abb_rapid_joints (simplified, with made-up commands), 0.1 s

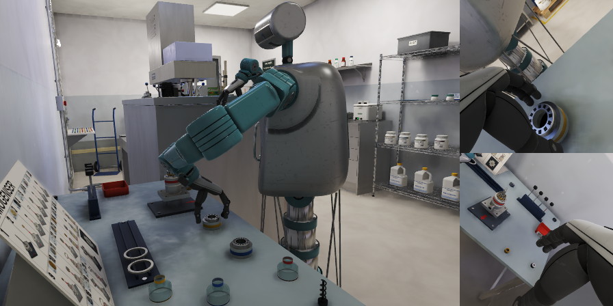R joints 67 69 -24 137 100 -89 21, 332 -228 348, 0 0 -100, 70 71 0, 96, tips 15 -12 123, 21 106 124, 4 106 125. L joints 39 72 -64 118 101 -76 -99, 240 284 35, 0 0 -100, 71 71 0, 71, tips 15 -3 125, 24 -89 125, 6 -89 126. Torso joints 365. Base. Camera -109 1109 393, 32 -93 -18, -95 -32 -3
T_ROB_R: MoveAbsJ [67.0,68.6,-24.3,137.4,99.8,-89.2,20.7], v10, fine, tool0;
T_ROB_R: g_MoveTo 96.0;
T_ROB_R: Set_thumb [15.1,-12.1,123.1];
T_ROB_R: Set_index [21.2,105.7,124.2];
T_ROB_R: Set_middle [4.1,106.4,125.3];
T_ROB_L: MoveAbsJ [38.9,72.0,-64.3,118.2,100.6,-75.9,-99.0], v10, fine, tool0;
T_ROB_L: g_MoveTo 71.1;
T_ROB_L: Set_thumb [15.1,-3.2,124.8];
T_ROB_L: Set_index [24.1,-89.4,125.5];
T_ROB_L: Set_middle [6.1,-89.1,125.6];
Set_torso [364.6];
Set_base [0.0,0.0,0.0];

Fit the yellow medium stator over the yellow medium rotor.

T_ROB_R: Set_thumb [15.0,-12.0,123.1];
T_ROB_R: Set_index [21.2,105.6,124.3];
T_ROB_R: Set_middle [4.0,106.3,125.3];
T_ROB_L: MoveAbsJ [38.1,71.1,-64.8,117.0,99.5,-75.0,-99.6], v80, fine, tool0;
T_ROB_L: g_MoveTo 55.7;
T_ROB_L: Set_thumb [15.0,-13.2,124.8];
T_ROB_L: Set_index [24.1,-79.4,125.5];
T_ROB_L: Set_middle [6.1,-79.1,125.6];
